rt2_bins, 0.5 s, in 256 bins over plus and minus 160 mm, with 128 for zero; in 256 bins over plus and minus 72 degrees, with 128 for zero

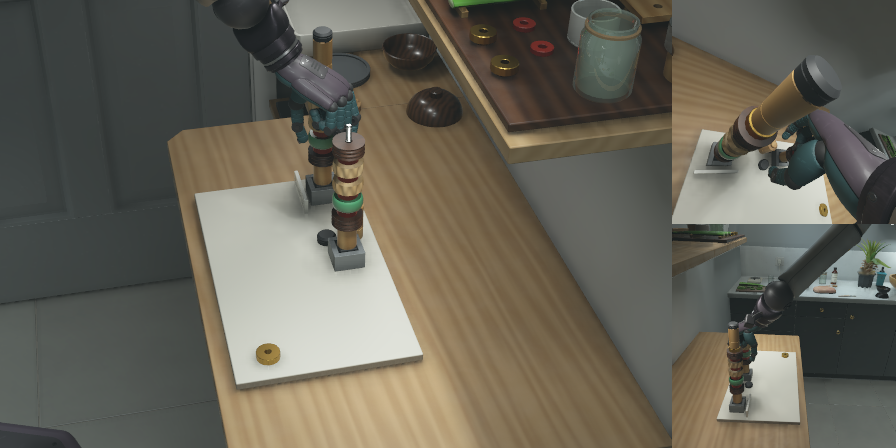R 602 229 169, 0 -5 -100, 100 -4 0, 31, tips 15 15 124, 15 79 125, 7 43 74, -10 40 66, -21 39 60. Base. Camera 815 -1091 1061, -12 78 -62, 99 15 1

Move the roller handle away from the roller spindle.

0 149 125 101 109 128 158 171 128 128 128 128 128 128 128 128 128 128 128 128 128 128 128 128 128 128
